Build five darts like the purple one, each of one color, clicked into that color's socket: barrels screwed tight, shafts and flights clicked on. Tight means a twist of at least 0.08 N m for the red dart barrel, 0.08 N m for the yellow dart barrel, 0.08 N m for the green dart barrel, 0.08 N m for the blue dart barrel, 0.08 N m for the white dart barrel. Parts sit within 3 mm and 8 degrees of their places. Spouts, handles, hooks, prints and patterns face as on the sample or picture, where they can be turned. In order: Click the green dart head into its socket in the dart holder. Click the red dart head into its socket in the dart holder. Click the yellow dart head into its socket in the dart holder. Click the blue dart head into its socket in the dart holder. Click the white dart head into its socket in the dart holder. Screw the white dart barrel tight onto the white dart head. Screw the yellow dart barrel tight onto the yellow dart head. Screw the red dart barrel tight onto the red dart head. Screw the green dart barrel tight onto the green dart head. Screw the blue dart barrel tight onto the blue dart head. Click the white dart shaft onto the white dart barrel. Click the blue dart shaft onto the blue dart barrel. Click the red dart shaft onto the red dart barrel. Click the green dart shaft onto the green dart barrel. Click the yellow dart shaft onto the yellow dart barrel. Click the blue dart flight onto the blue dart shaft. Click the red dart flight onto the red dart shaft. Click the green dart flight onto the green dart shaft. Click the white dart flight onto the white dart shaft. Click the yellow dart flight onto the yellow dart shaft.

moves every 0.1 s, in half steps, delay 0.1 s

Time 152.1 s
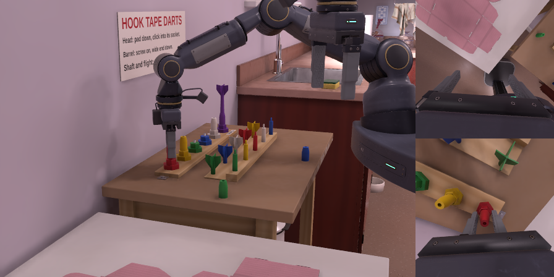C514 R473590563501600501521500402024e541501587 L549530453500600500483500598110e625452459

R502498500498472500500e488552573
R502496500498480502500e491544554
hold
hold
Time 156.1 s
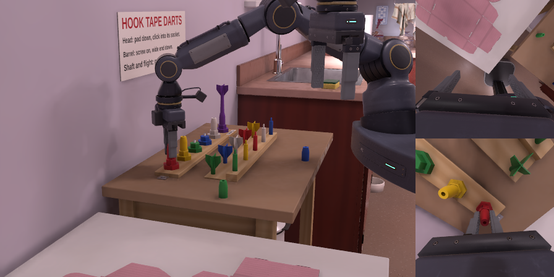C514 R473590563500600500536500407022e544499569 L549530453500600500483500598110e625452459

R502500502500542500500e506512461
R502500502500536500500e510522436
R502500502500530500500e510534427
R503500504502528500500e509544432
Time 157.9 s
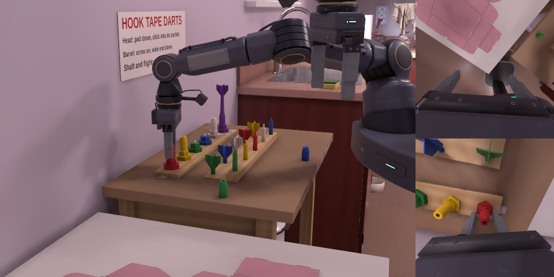C514 R473590563500600500490500401037e548514545 L549530453500600500483500598110e625452459

R502492502500494500500
R502486502500474500500
R502480502500450500500
R502474502500422500500
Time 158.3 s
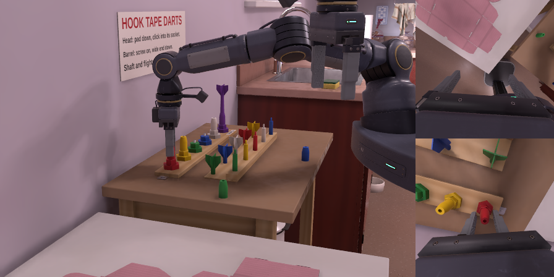C514 R473588563500600500509500400037e548512546 L549530453500600500483500598110e625452459

R502468502500398500500e503480508
R502468502500388500500e501482508
R502470502500382500500e502480510
R505476495500384500500
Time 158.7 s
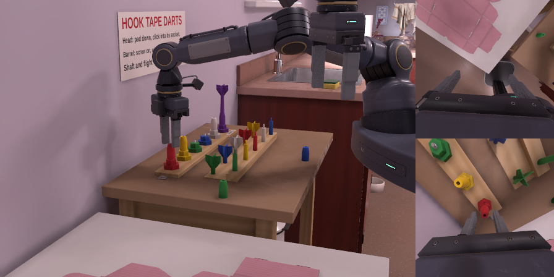C514 R473582563500600500570500428037e549509547 L549530453500600500483500598110e625452459

R512482486500386500500
R525490470500384500500
R539496451500382500500e530470471
R552504435500386500500e540472457
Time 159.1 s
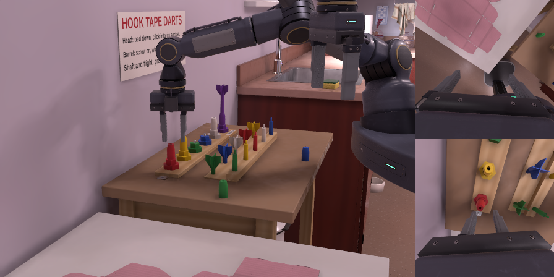C514 R477579558500600500600500506037e551502546 L549530453500600500483500598110e625452459

R560510421500386500500e546470456
R565518414500386500500e546470460
R567522414500386498500e545474464
R569526412500384498500e541480467
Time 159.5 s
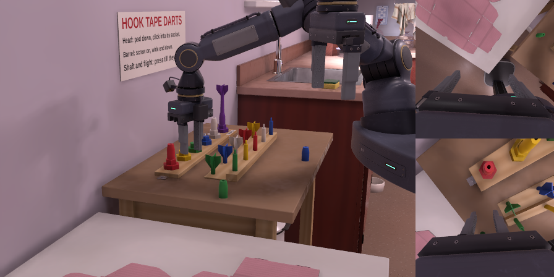C514 R491583538500600500553500585037e563494535 L549530453500600500483500599110e625452459

R565528416500386500500e538484474
R560526423500386500500e531486481
R552518435500394500500e522488488
R539512451500414500500e513490494
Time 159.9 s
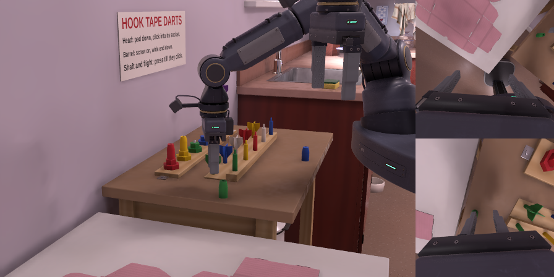C514 R502588523500600500483500599037e569491531 L549530453500600500483500598110e625452459

R524508472500444500500e504496497
R510502488498470498500
R504500497
R500498502500500500500
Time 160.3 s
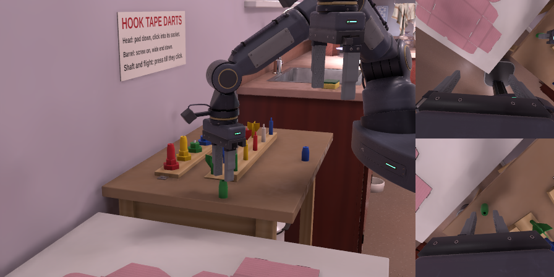C514 R506590517500600500448500586037e571489531 L549530453500600500483500598110e625452459

R502498502
hold
R502500502
R502516502
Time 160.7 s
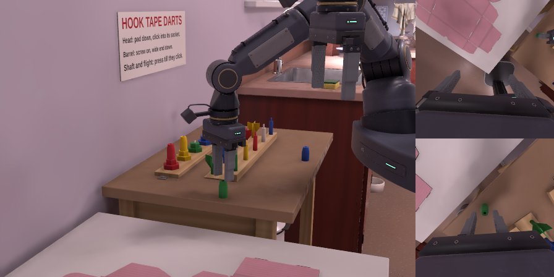C514 R506590517500600500449500586037e571489531 L549530453500600500483500598110e625452459

R502532502
R500540502
R500538502500500500463
R503524504
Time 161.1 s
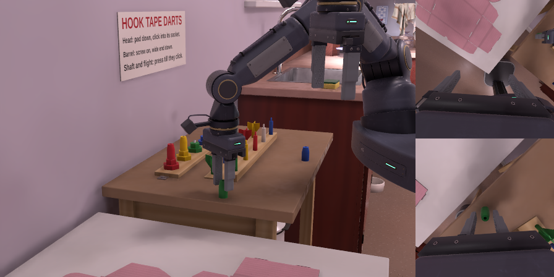C514 R506598517500600500449500586037e569493530 L549530453500600500483500598110e625452459

R502510502
R502502502
hold
hold
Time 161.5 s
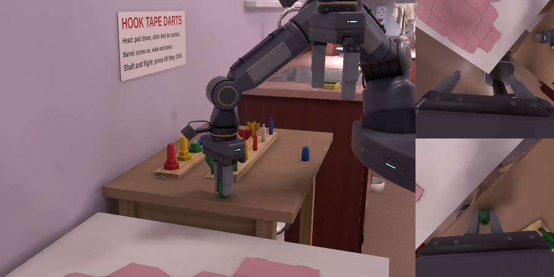C514 R506599517500600500449500586021e569494530 L549530453500600500483500598110e625452459

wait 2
R501494506498498500500
R500486512498490500500
R493470534500468500500e497478521
R487456559500442500500
R482442588500418500500
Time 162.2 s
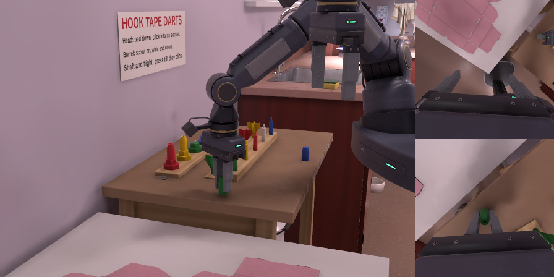C514 R506596520500600500440500580021e568491532 L549530453500600500483500598110e625452459

R477434609500402500500
R477438617500398500500e479444597
R477444621500394500500e482454598
R479458619500396500500e482468598
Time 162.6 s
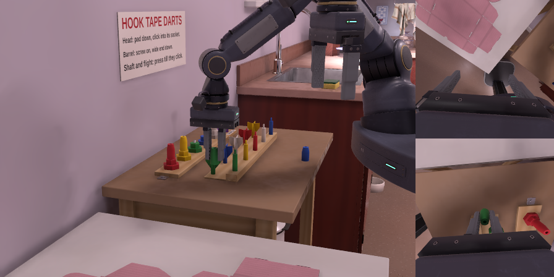C514 R501584541500600500403500525021e564479550 L549530453500600500483500599110e625452459

R477470619500396500500e480480599
R475482620500394500500
R475492618500394502500
R475498620500394502500
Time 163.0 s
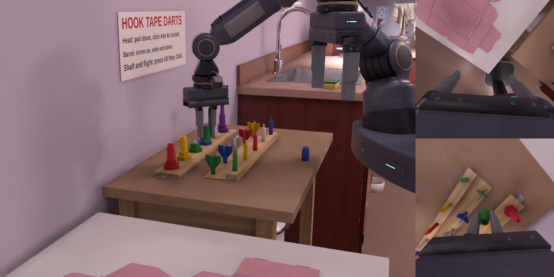C514 R495577569501600500418500443021e559474577 L549530453500600500483500598110e625452459

R478500613500400500500
R484498588500422500500
R490500552500448502500
R494498537500460502500e497510541
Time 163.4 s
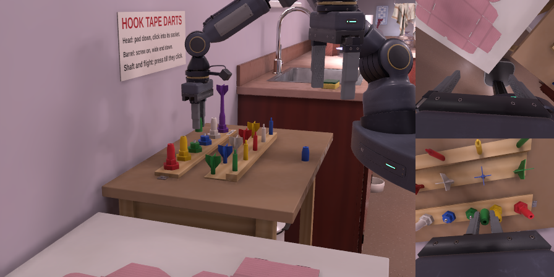C514 R491577590500600500468500405021e557476592 L549530453500600500483500598110e625452459

R496498535500464500500e496514549
R496500537500464500500e497520571
R494506535500464500500e497534596
R495514533500468500500e497550608
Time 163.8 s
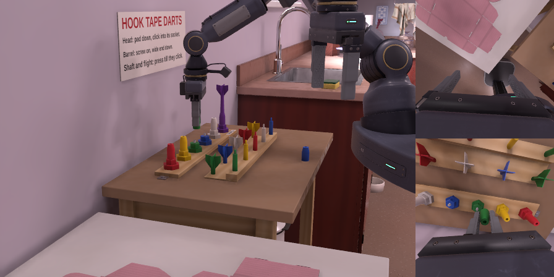C514 R490577597500600500493500400021e557478602 L549530453500600500483500599110e625453459

R494512527498474500500e499554593
R496504515e500534553
Re499512516
hold
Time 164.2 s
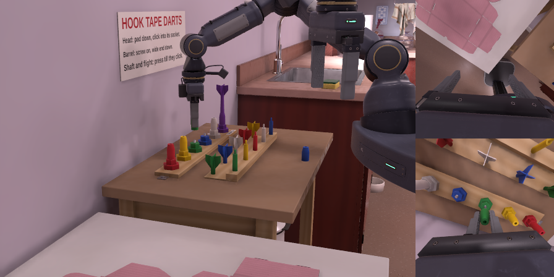C514 R488580603500600500511500401021e557487620 L549530453500600500483500598110e625452459

hold
hold
hold
R503498495
hold
